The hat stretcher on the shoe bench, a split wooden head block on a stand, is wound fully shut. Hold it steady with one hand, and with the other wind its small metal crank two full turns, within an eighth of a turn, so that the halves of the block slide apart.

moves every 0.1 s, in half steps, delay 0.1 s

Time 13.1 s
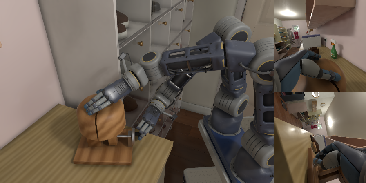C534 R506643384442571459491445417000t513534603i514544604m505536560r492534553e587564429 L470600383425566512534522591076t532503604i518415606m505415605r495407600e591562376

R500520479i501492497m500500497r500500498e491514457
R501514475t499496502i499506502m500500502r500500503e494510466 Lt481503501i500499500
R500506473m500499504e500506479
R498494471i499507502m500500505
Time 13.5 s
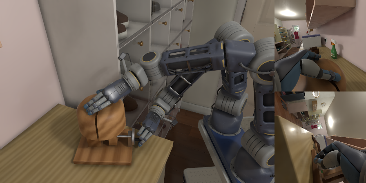C534 R505646379442571459490445417000t513532604i514547605m505536559r492534554e586566422 L470600383425566512534522591076t532503604i518415606m505415605r495407600e591562376

R498484473m500501504
R499476477i499501500m500501505
R499468484i500498500m500501503 Lt481501501i500501500
R500462487500500500500i500498499m500501500 Lt481498501i500502500m499501500
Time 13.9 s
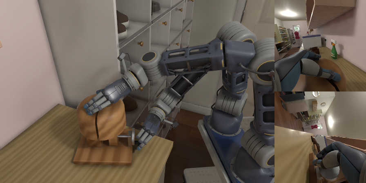C534 R505642374442571459490445417003t513528605i513550606m505536564r491534555e589565423 L470600383425566511534523591075t532503604i518416606m505415605r495407600e591563376

R500464494t499503499m500500499
R502466501t499504499m500500499 Lt481499501
R503470510 Lt481501501i500496499m498501500
R501476516t499504498m500500499 Lm498500500
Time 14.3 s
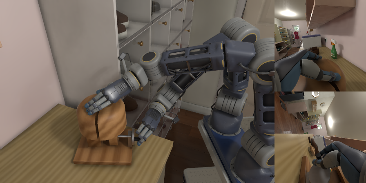C534 R505635374442571460490445417001t513529605i513548605m505537563r491534555e592563428 L470600383425566512534522591073t532503604i518420607m505414605r495406600e591563376

R501482525 Lt481502501i500495499
R503486530t499505498
R503492532t498505499 Lt480503501
R503498530t498502499i500498499
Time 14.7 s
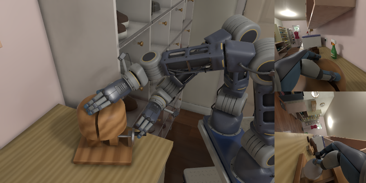C534 R505632380442571459491445417001t514530604i513551606m505537562r491534555e594562432 L470600383425566512534522591075t532503604i518415606m505415605r495406600e591563376

R502508529t499504499i501492498m500500499r500500499
R501518525t500507498i502486496m500500497r500500497 Li500499500
R501526518t501509497i503485495 Lt480504500
R502530512m500500497
